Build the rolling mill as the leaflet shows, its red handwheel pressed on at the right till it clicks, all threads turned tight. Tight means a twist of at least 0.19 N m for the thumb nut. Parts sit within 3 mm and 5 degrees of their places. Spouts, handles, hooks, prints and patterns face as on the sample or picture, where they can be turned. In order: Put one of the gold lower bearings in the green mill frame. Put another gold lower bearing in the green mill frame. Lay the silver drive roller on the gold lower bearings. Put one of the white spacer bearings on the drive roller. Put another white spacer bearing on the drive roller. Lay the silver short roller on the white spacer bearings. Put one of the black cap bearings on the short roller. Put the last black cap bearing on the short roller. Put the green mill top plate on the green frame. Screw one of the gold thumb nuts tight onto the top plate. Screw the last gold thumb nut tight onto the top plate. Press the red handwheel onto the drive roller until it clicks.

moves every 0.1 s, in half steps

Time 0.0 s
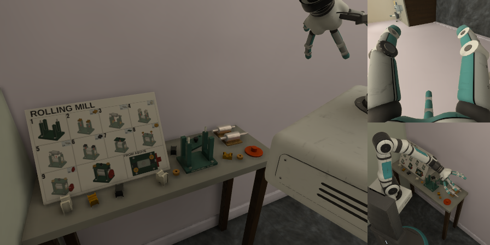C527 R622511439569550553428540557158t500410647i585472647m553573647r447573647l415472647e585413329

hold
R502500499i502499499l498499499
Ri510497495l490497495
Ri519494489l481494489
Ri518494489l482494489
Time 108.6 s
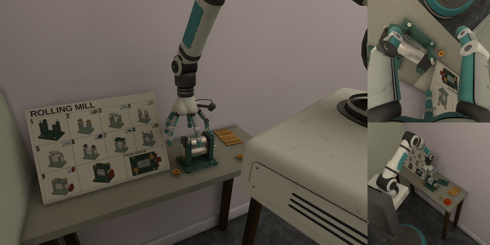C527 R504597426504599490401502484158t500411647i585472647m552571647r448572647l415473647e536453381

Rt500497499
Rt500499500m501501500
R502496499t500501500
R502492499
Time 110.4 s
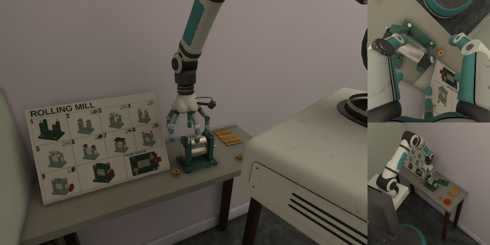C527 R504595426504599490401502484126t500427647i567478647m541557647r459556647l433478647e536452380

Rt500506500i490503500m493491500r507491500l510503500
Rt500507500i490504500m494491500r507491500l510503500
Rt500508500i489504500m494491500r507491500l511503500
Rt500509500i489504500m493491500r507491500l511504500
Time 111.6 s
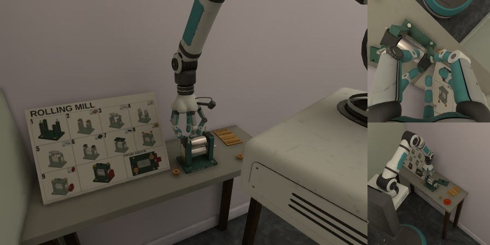C527 R504595426504599490401502485053t500458647i530490647m519525647r482525647l470490647e536452381

Rt500511500i495502499m497496499r503496499l506502499
Rt500511500
Rt500502499i494502498m496495498r504495498l506502498
Rt500512494i479506490m487483490r512483490l520507490
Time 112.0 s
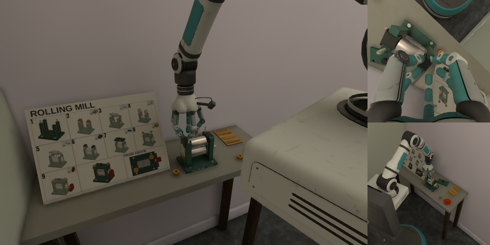C527 R504595426504599490401502486035t500472646i523493646m514520646r486519646l477492646e536452381

Rt500502500i500500501m500500501r500500501l500500501
R503492503503502501500
R505482507503502503500t500498503i510497505l490497505
R508478520509506507500
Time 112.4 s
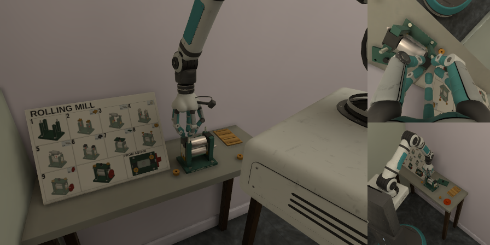C527 R504594427503600491401502487030t500474646i521493646m513518646r487518646l479493646e537451380

R514480540517514510500r499502500
R521488556522518512500t500501500
R522500564525520514500
R524512568527522513500
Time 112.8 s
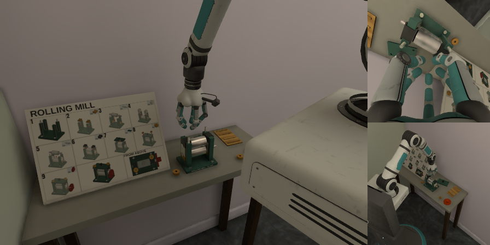C527 R508592439494600507400494499032t500476646i522493647m514519647r486519647l477493647e542448381

R523520573525522514500
R523532577517522510500
R525546583503524503500
R522560580490524497500
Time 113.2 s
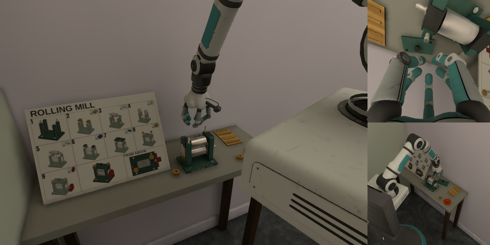C527 R513599456490598520402487515032t500476646i522493647m514519647r486519647l477493647e545457388

R518570570480522493500
R514572550477520490500
R509570533477516490500
R505556517484510493500
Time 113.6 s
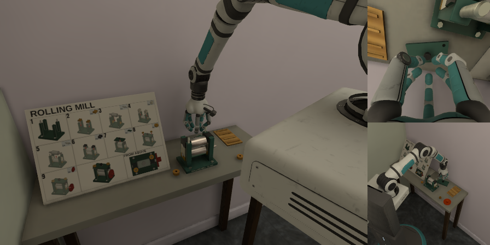C527 R516615468498600503405498531032t500476646i522493647m514519647r486520647l477493647e544480399

R504538505492504497500
R502518499
R501506497
hold
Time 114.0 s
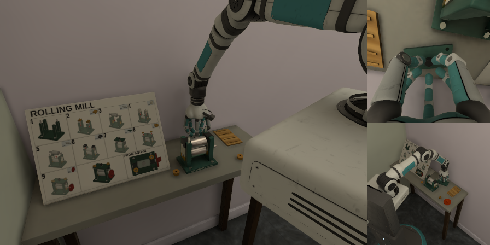C527 R516621469500600500406500533032t500476646i522493647m514519647r486520647l477493647e544488400

hold
R500506500
R500516500
R500524500
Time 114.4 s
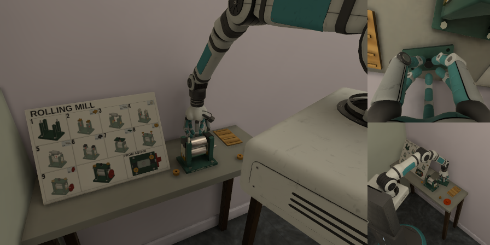C527 R516623469500600500406500533032t500476646i522493647m514519647r486520647l477493647e544490400

R500526500
R499524498
R501518497
R502510499
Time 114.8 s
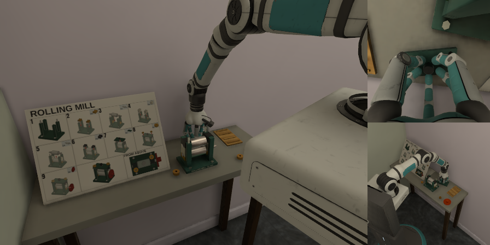C527 R516628469500600500406500533032t500476646i522493647m514519647r486520647l477493647e543495401

hold
hold
hold
R501498497500502500500t500503500i496501500m497497500r502497500l504501500
Rt500504500i495502500m497495500r503496500l505502500
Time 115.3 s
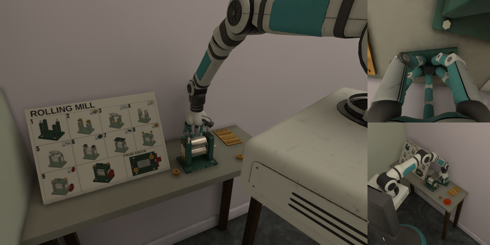C527 R516629469500600500406500534031t500476646i522493647m514519647r486519647l478493647e543495401

Rt500505500i495502500m496495500l505502500
R502498499500502500500t500505500i494502499m496495499r503496500l506502499
Rt500504500i494502499m496495499r503496500l506502499
Ri499500499m499499499r503496500l506501500
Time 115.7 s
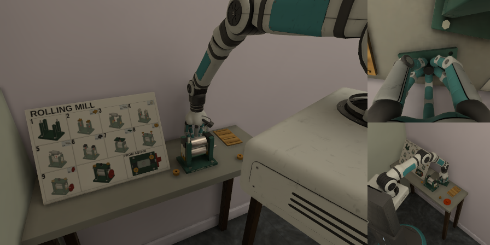C527 R516629469500600500406500535020t500482647i517495647m510514648r490514647l483495648e543495401

Rt500501500i498500499m499498499r501499499l502500499
Rt500507496i489503494m493490494r506492494l510503494
R501498497t500512493i481506489m488484489r509486490l517505489
Rt500512493i481506489r510486490l517506489
hold
Ri483505490
Rl517505490
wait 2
R501482497
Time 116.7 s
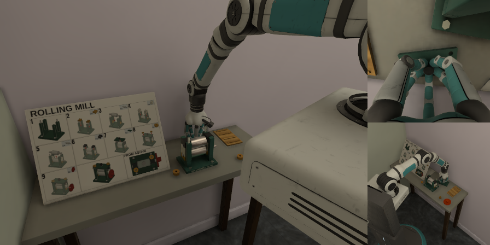C527 R516629469500600500406500535017t500483646i516495646m509513647r491513646l484495647e544495401

R501466497503502501500
R499442498503504501500t500512493i482506489m489484488r510486490l518506488
R500420494503508501500t500513492i480507487m488482486r511484488l520506486
R500402485503514503500t500515491i477507485m486480484r513482486l522507485
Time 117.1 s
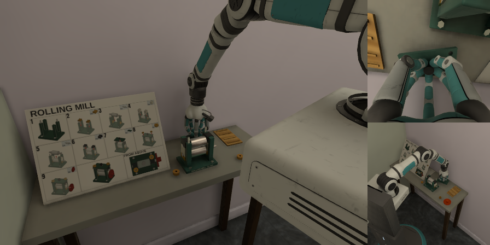C527 R516619469499600501407499538017t500483646i516495646m509513647r491513646l485495646e544485400

R502394473505518502500t500516491m486479484l523507485
R501394461503518501500
R499400446501516502500
R498412432501516502500
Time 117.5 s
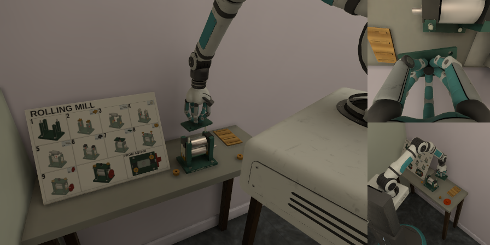C527 R516597461498600504413496550016t500483646i516495646m510513647r491513646l485495646e545462392

R498422421500514500500
R498438412497514499500
R498456406496512500500
R498486416493508499500
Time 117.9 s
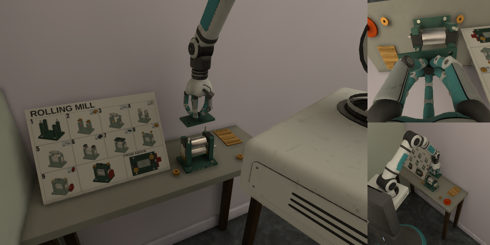C527 R515584442498600504419496558016t500483646i516495646m510513647r491513646l485495646e546444380

R499510440492504497500
R502522467
R502522488
R501512497
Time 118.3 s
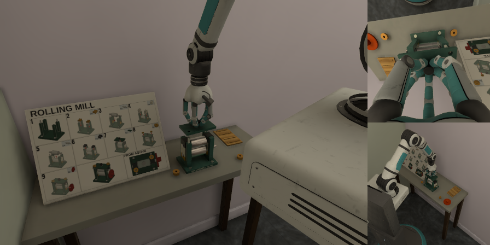C527 R515588433500600501420500560016t500483646i516495646m510513647r491513646l485495646e544445379

R502500499i477508485
hold
hold
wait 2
R502496499
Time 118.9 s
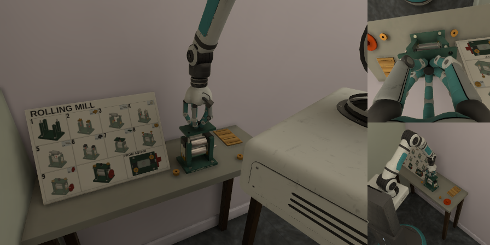C527 R515589433500600500420500560016t500483646i516495646m510513647r491513646l485495646e544445379

hold
R502496499
hold
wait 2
R504500500498502501500
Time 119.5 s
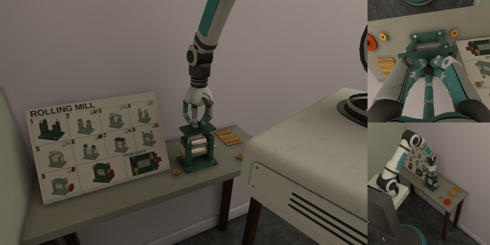C527 R515590433500600500420500560016t500483646i516495646m510513647r491513646l485495646e544445379

R504508500496504502500
R504512500
R502514499
R501518497
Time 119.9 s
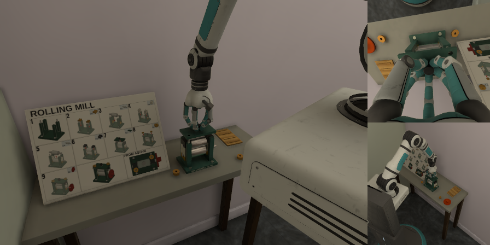C527 R515593434499600499421500561016t500483646i516495646m510513647r491513646l485495646e544448381

R502520499
R502516499
R504510498
R502500499
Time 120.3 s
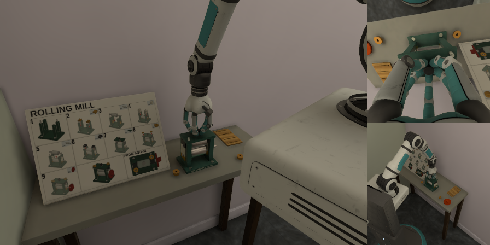C527 R515598434499600498421500561016t500483646i516495646m510513647r491513646l485495646e543451383

hold
hold
Rt500494499i504499500m503503500r497503500l496499500
hold
Rt500494499i504499500m503504500r498504500l496499500
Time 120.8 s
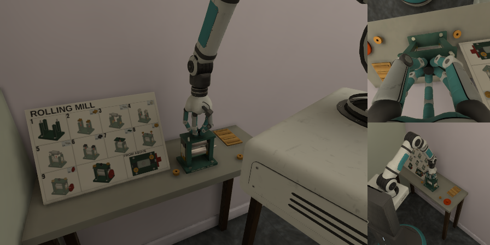C527 R515598434499600499421500561022t500480645i518494647m511514646r489514646l482494646e543451383

Rt500493499i504499500m502504500r498504500l496499500
R501504497t500491501i504499500m502504500r498503500l496498500
R502504499t500493502i504498500m502503500r498502501l496498500
Ri504498500l496498500
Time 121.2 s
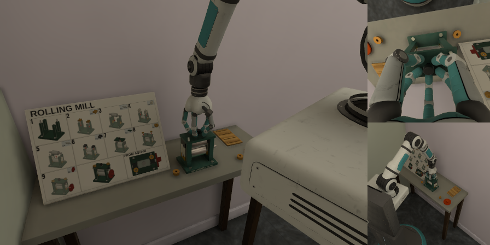C527 R515598434499600499421500561034t500471646i522493646m514519646r487518646l478493646e542451384

Ri505498500l495498500
Ri505498500l495498500
Ri504499500l495499500
Rr500499500
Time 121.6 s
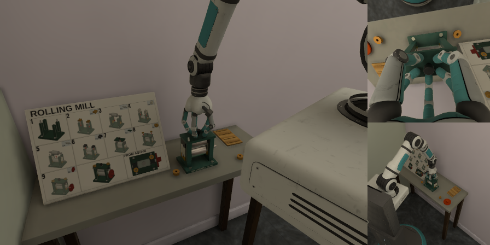C527 R515598434499600499421500561036t500469647i527491646m514520647r487519647l474491646e542451384

hold
R502496499
R501488497
R501480497
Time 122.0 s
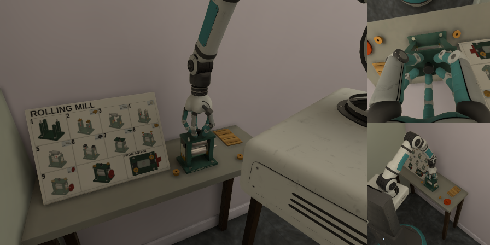C527 R515597434499600499421500561036t500469647i529491646m514520647r487518647l471491646e543451383

R502476499
R502476499
R504486498
hold
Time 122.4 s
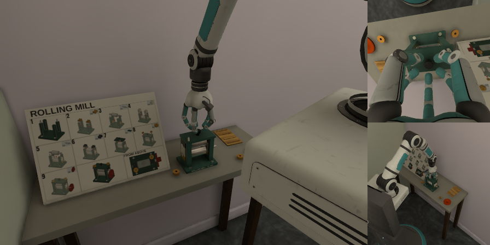C527 R515593434499600499421500561036t500469647i529491646m514520647r487518647l471491646e544448381

R502498499
hold
Rt500496500i506498500m498497500r501498500l494498500
hold
Rm498497500r501499500l494498500
